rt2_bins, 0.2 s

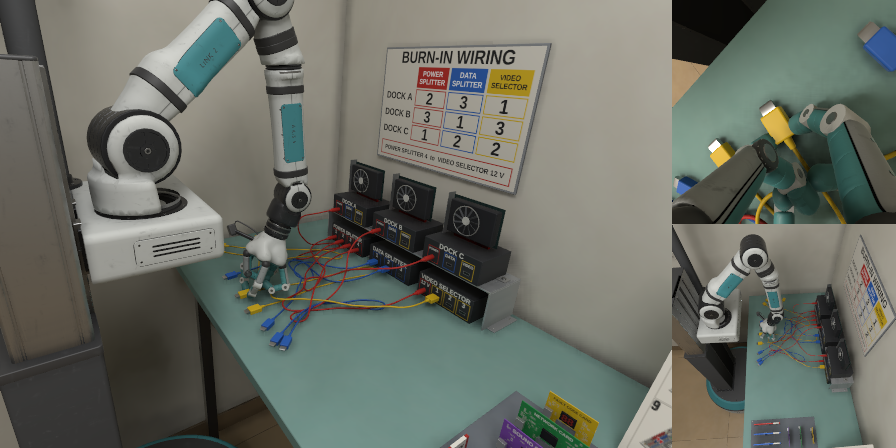R 274 50 813, -42 5 -91, 90 -10 -42, 39, tips 0 28 100, 17 -3 145, 16 22 108, -16 22 108, -15 -2 144. Base. Camera -43 -704 1305, 56 75 -36, 81 -58 6

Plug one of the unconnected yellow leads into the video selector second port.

0 128 128 136 128 128 128 193 128 128 128 128 128 128 128 128 128 128 128 128 128 128 128 128 128 128
